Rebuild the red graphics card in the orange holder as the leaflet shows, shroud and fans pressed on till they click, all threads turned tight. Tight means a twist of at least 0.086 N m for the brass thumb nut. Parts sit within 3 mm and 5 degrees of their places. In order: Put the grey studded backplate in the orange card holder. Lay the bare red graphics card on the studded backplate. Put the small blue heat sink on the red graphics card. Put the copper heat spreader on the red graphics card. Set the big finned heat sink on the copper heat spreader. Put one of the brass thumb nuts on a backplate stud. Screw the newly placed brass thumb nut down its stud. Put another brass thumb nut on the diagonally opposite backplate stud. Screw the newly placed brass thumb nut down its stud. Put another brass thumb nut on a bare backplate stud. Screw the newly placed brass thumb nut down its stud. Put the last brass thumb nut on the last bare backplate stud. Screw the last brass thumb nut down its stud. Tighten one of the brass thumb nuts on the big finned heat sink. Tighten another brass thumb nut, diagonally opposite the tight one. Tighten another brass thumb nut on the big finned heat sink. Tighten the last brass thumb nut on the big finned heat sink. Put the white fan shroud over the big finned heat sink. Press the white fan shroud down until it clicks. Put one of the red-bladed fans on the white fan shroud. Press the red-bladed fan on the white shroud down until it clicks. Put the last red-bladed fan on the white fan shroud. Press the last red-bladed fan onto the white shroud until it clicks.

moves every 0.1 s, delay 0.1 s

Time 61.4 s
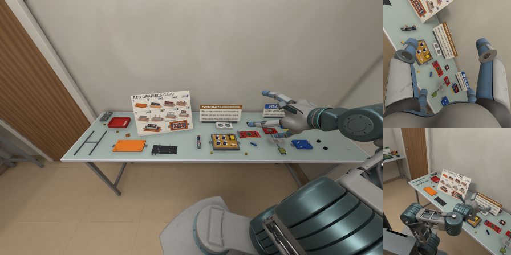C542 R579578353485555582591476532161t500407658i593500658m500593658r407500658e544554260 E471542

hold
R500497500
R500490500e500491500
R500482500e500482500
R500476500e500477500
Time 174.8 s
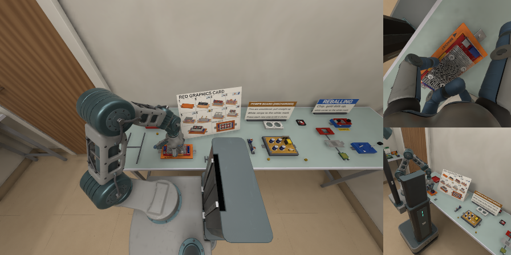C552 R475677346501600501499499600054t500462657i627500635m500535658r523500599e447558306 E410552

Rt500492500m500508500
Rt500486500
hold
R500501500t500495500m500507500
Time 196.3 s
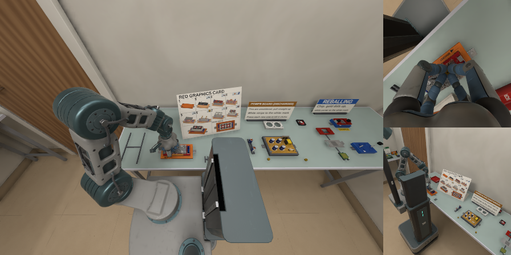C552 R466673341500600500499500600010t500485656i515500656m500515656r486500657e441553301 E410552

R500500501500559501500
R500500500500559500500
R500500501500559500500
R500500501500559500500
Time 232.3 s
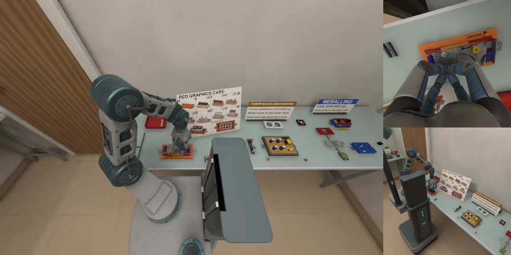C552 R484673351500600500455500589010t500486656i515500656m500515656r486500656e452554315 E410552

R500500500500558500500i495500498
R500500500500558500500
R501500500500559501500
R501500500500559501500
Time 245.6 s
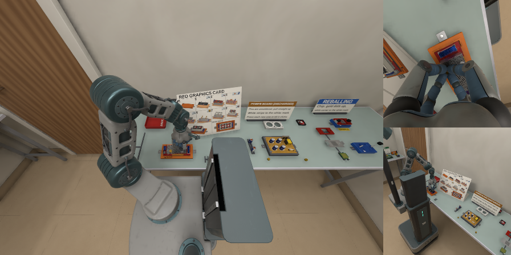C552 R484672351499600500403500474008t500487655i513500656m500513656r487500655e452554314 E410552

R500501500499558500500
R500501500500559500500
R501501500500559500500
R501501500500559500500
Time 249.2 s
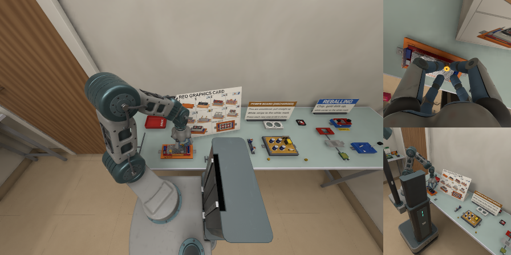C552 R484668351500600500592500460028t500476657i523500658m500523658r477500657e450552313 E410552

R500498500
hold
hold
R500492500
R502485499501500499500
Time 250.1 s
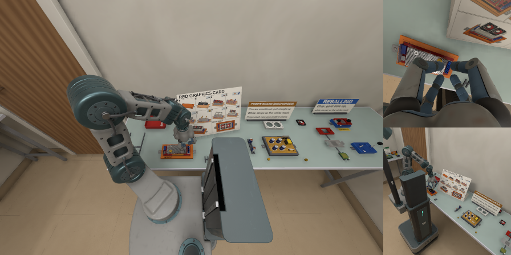C552 R491661349506599515592500460028t500476657i523500658m500523658r477500657e445550306 E410552

R527501490517500492500
R518500492511500494500
R509500497506500497500
R503500500
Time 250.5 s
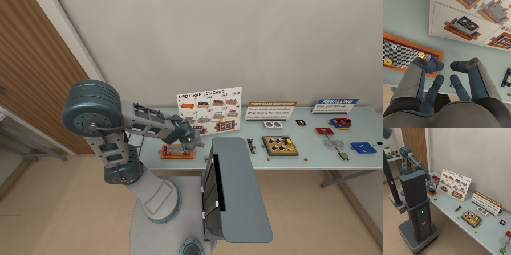C552 R501661346516592536592500460028t500476657i523500658m500523658r477500657e446550301 E410552

hold
hold
hold
B498500500
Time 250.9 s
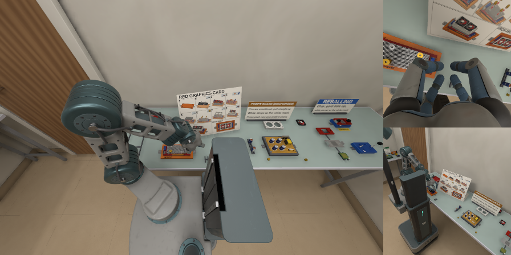C552 R502661346516592537592500460028t500476657i523500658m500523658r477500657e447550300 E410552

B492500500
B483500500
B473500500
B465500500
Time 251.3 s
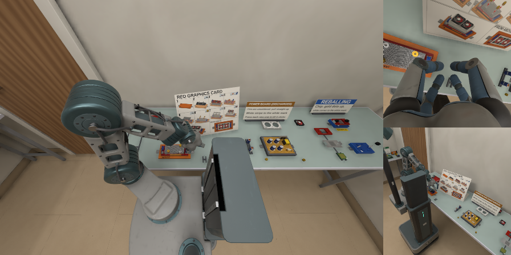C552 R502661346516592537592500460028t500476657i523500658m500523658r477500657e445550300 E410552

B457500501
B450500501
B444500501
B439500500
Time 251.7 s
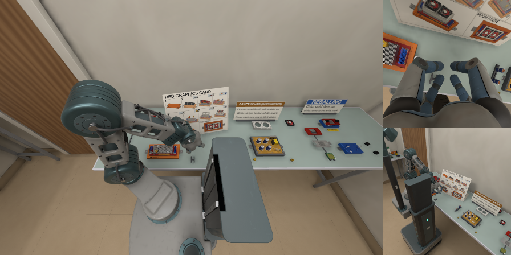C552 R502661346516592537592500460028t500476657i523500658m500523658r477500657e444550300 E410552

B435500501
B433500501
B431500501
B431500501
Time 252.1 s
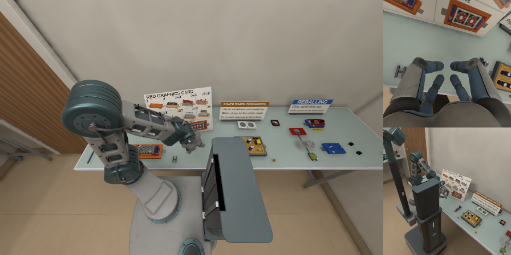C552 R502661346516592537592500460028t500476657i523500658m500523658r477500657e443550300 E410552

B432500501
B434500500
B437500500
B442500501
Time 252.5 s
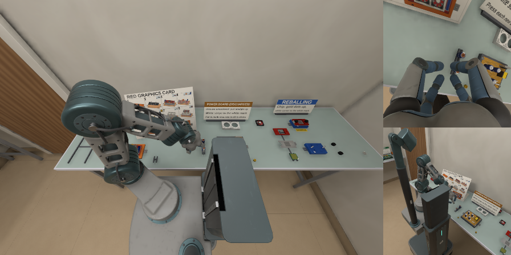C552 R502661346516592537592500460028t500476657i523500658m500523658r477500657e443550300 E410552

B448500501
B455500501
B462500500
B470500500
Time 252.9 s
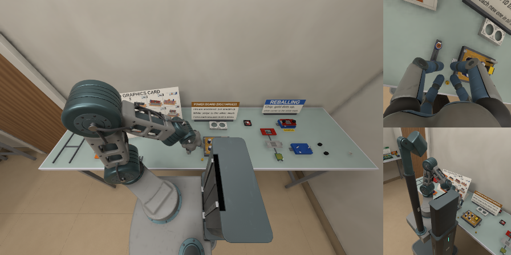C552 R501661346516592537592500460028t500476657i523500658m500523658r477500657e444550300 E410552

B479500500
B488500500
hold
hold
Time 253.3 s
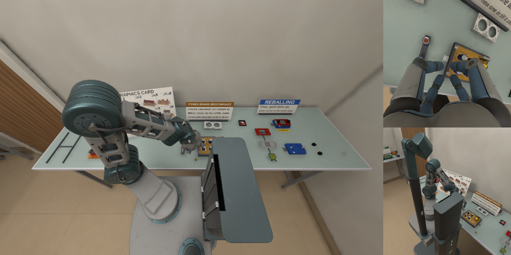C552 R501661346516592537592500460028t500476657i523500658m500523658r477500657e446550300 E410552

hold
hold
hold
hold
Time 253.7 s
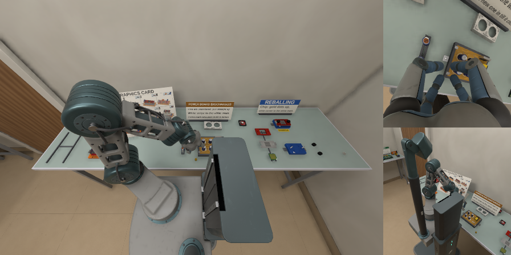C552 R502661346516592537592500460028t500476657i523500658m500523658r477500657e447550300 E410552

R500501498498493498500
R501503496495485495500
R501506494491474493500
R502508492488465491500
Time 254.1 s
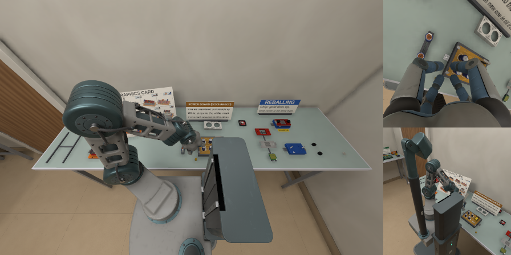C552 R502662345515593535596494474028t500476657i523500658m500523658r477500657e447550300 E410552

R502509491487459490500
R502509490487456490500
R502509489487454491500e509503507
R502510490487453492500e510501511
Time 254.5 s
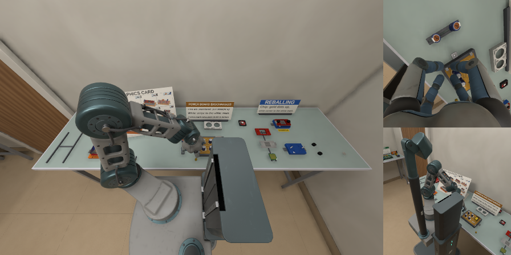C552 R502666341510596525592481535028t500476657i523500658m500523658r477500657e451552301 E410552

R502510491488453494500e510502511
R502509490488453495500e511503510
R502509489489453497500e511504510
R502510490490453498500
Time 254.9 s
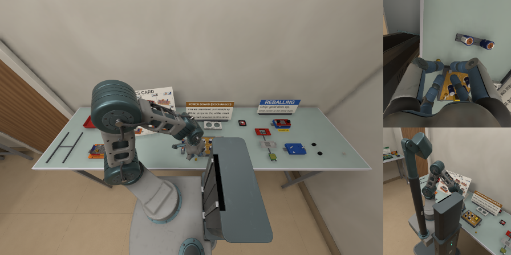C552 R503670336505599513547486587028t500476657i523500658m500523658r477500657e455553305 E410552

R502510490491455500500
R501508491492459500500
R501506493494469500500
R501504496496479501500
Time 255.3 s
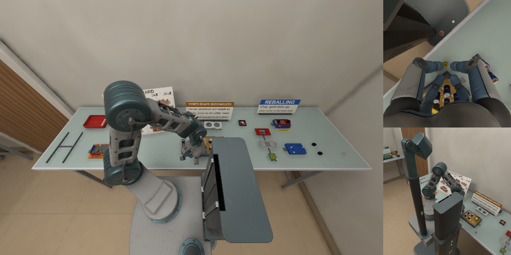C552 R504674332501600503487498599028t500476657i523500658m500523658r477500657e459555308 E410552

R501502498498490501500
R500501499499497500500
hold
hold
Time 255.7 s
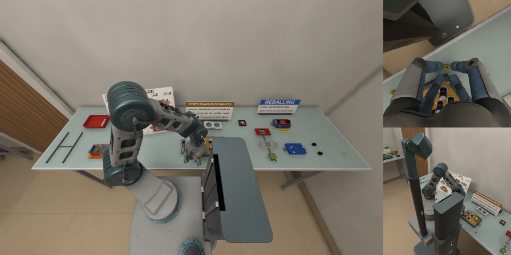C552 R504674331500600500474500597028t500476657i523500658m500523658r477500657e461556309 E410552

hold
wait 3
R501505502
R502511503
R503517503
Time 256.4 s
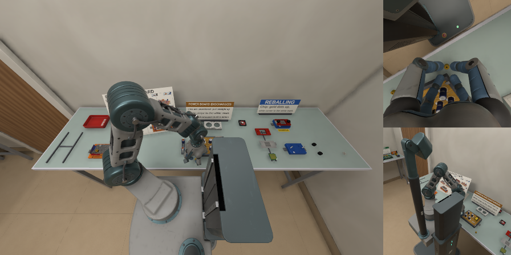C552 R504675331500600500474500597028t500476657i523500658m500523658r477500657e461556309 E410552

R503519502
R502516501
R500511500
R499506499
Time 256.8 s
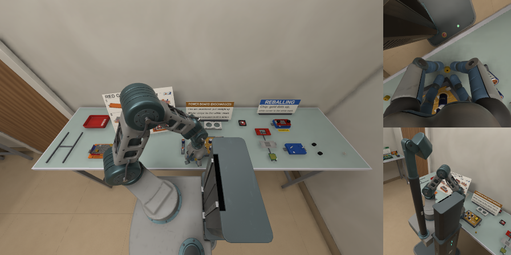C552 R505682332500600500474500597028t500476657i523500658m500523658r477500657e466559312 E410552

hold
R500501500i501500500m500501500
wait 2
R500500500t500504500i496500500m500496500r504500500
hold
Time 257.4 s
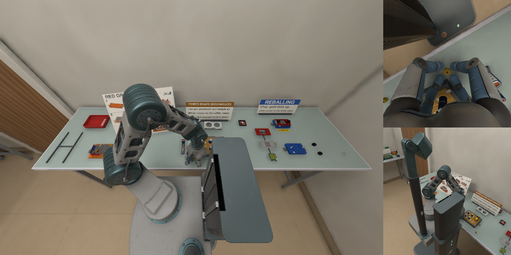C552 R505683332500600500474500597028t500476657i523500657m500523657r477500657e467560313 E410552

Rt500504500i495500500m500495500r505500500
Rt500504500i495500500m500495500r505500500
Rt500504500i495500500m500495500r505500500
Rt500504500i495500500m500495500r505500500
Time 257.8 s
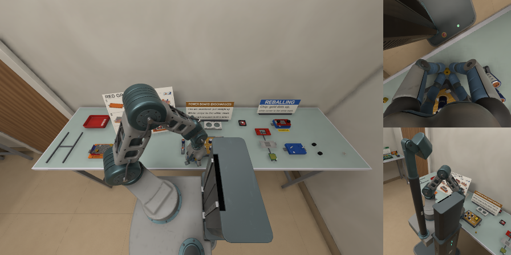C552 R505683332500600500474500597017t500482657i518500658m500518657r482500657e467560313 E410552

Rt500505500i495500500m500495500r505500500
Rt500499500i494500500m500500499r501500500
Rt500502499i495500498m500496498r504500498
R501501500t500503498i494500496m500495497r505500497
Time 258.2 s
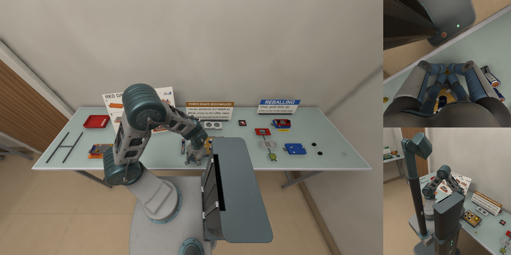C552 R505683332500600500474500597013t500484658i516500659m500516658r485500658e467560312 E410552

hold
Ri496500497
Rt500502499
hold
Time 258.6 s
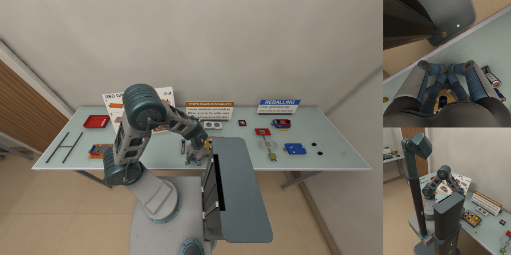C552 R505683332500600500474500597011t500485657i516500657m500515657r486500657e467560312 E410552

hold
R500496500
R500492500
R499484500
R497477500500498500500
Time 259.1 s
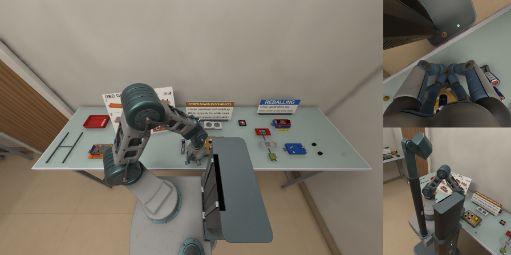C552 R505682332500600500474500597011t500485657i516500657m500515657r486500657e466559312 E410552

R486472504500490500500
R473472509500481500500
R462472513500474500500
R458472514500471501500
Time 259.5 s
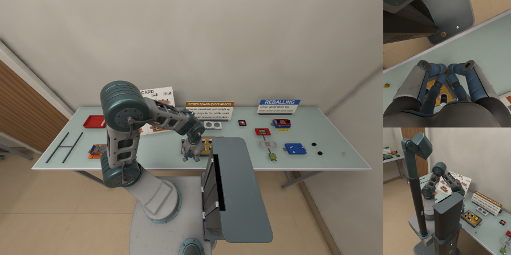C552 R499671334501600500461500592011t500485657i516500657m500515657r486500657e456554307 E410552

R457472515500470501500
R457472514500471500500
R457472514500471500500
R457472514500470501500
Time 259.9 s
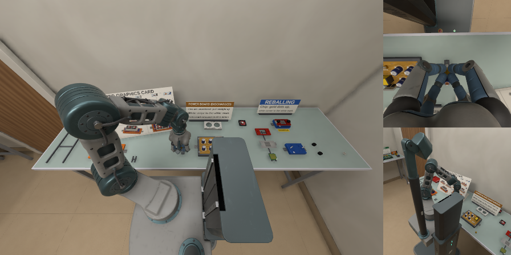C552 R482659340501600500427500568011t500485657i516500657m500515657r486500657e441550298 E410552

R458473515500470501500
R458473515500470501500
R457472515500470500500
R457472515500471500500
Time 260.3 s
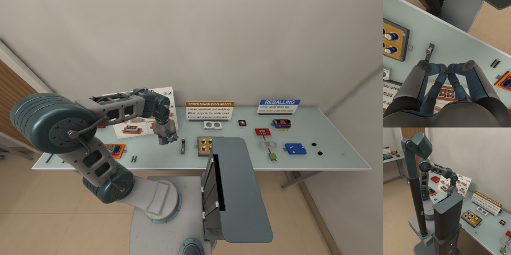C552 R464648346500600500405500531011t500485657i516500657m500515657r486500657e432549289 E410552

R456474513500470501500
R455478512500469501500
R452487509500468500500
R450497504500467500500
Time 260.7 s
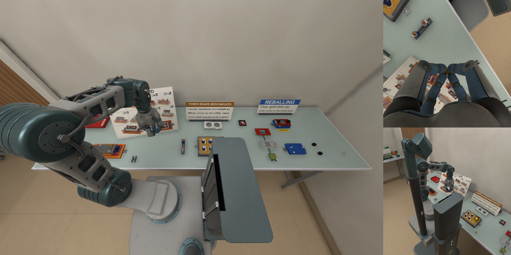C552 R445637351500600500401500487011t500485657i516500657m500515657r486500657e429549284 E410552

R450509499500467501500
R452518495500468501500
R453523493500470501500t500503499i497500499m501495498
R454525492500471500500
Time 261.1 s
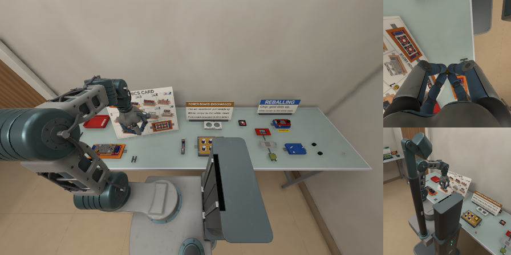C552 R424639351500600500418500443011t500485657i516500657m500515657r486500657e426549283 E410552

R455525491500471500500
R455525491500470501500
R454525491500470501500
R454525491501471501500
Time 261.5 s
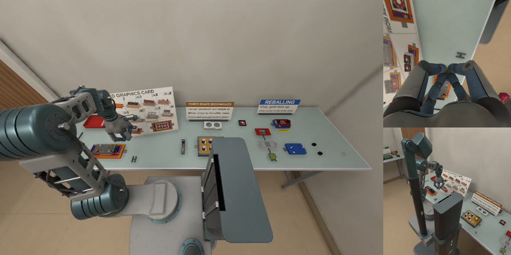C552 R405650348501600500449500414011t500485657i516500658m500514657r486500657e422551286 E410552

R454525491501471501500
R455524491500471501500
R457523492500472500500
R460522493501474500500
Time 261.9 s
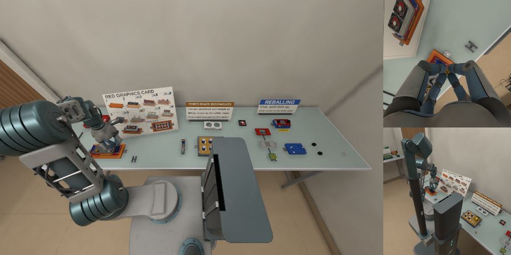C552 R386660344500600500490500401011t500485657i516500658m500514657r486500657e414554292 E410552

R470517494501481501500
R480510496500488501500
R491504499500494501500
hold
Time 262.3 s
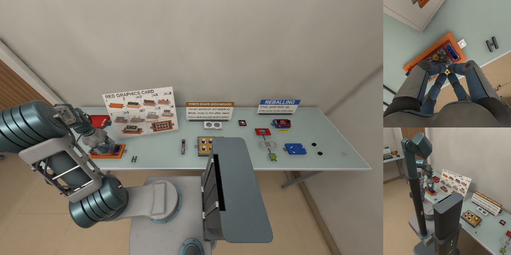C552 R373668341501600500519500402011t500485657i516500658m500514657r486500657e407558295 E410552

hold
R501500500
hold
hold
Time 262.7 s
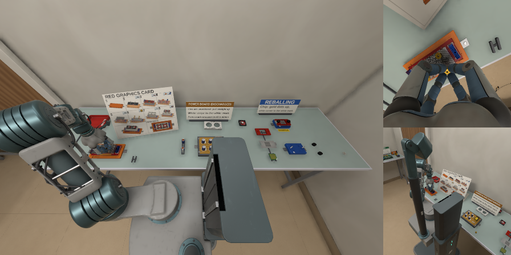C552 R372668341500600500521500402011t500485657i516500658m500514657r486500657e406558295 E410552

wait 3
R500501500500496500500
R500503500500492500500
R500504500500487500500
R500505500500485500500e498504500
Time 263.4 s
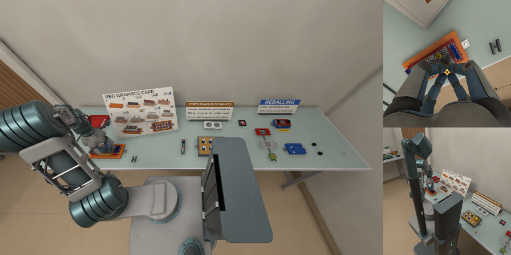C552 R372668341500600500526500403011t500485657i516500658m500514657r486500657e406558296 E410552

R500506499500489500500
R500506499500494500500
R500506500
R500506501
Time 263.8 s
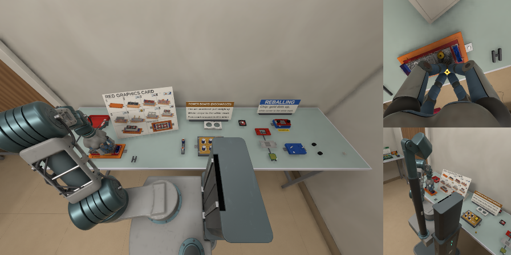C552 R372671341500600500541500409011t500485657i516500658m500514657r486500657e405560296 E410552

hold
R500501500
hold
hold
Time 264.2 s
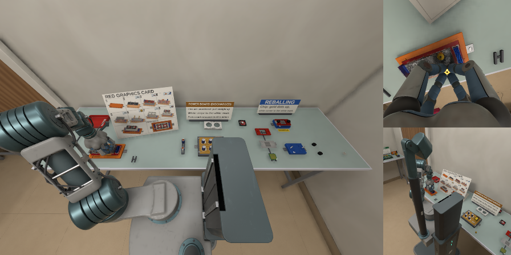C552 R372672341500600500541500409011t500485657i516500657m500514657r486500657e405560297 E410552

R500500500500509500500t500504498i494500498m501493497r507500497
R500500500500521500500t500505497i494500497m501492496r507500496
R500500500500537500500m501492496
R499500500500550500500m501492496
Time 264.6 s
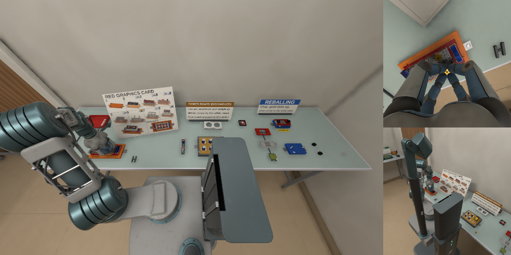C552 R372672341500600500522500402010t500485657i515500657m500514657r486500657e405560297 E410552

R499500500500558500500m501492496
R500500501500560500500m501492496
R500500501500561500500m501492496
R500500501500561500500m501492496
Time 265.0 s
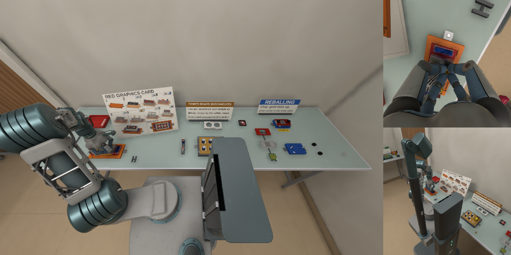C552 R372672341500600500443500418010t500485657i515500657m500514657r486500657e405561296 E410552

R500500501500561500500m501492496
R500500501500561500500m501492496r506500497
R500500501500561500500m501492496
R501500501500561501500m501492496
